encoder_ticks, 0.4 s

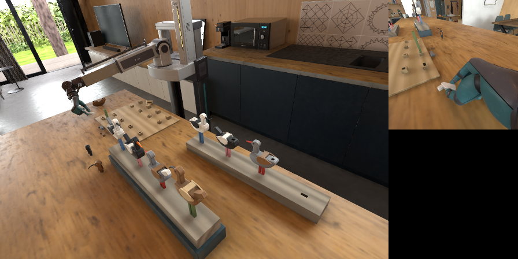R joints 19 81 228 52 -89 -47, 718 -47 949, -38 51 -77, 81 59 0, 0, tips 15 35 122, 16 62 122, 7 34 79, -8 29 71, -18 31 64. Torso joints 709. Base. Camera 1147 1346 1541, -59 -59 -54, -65 75 -11
2262,2966,228,2636,1041,1518,0,15,35,122,16,62,122,7,34,79,-8,29,71,-18,31,64,709,0,0,2048

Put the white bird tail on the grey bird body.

2305,2987,172,2665,1136,1536,0,15,39,121,16,58,122,7,34,80,-9,29,71,-17,31,64,709,0,0,2048
